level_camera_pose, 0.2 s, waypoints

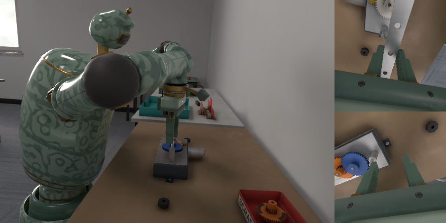R 26 232 662, 0 100 0, -26 0 -97, 44. L 31 224 925, -1 100 1, -100 -1 8, 24. Base. Camera 383, 1 23 97, 100 -5 0
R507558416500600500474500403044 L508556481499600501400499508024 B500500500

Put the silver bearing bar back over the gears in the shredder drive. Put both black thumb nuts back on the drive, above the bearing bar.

R504572396500600499467499406044 L509558457500600501400500508001
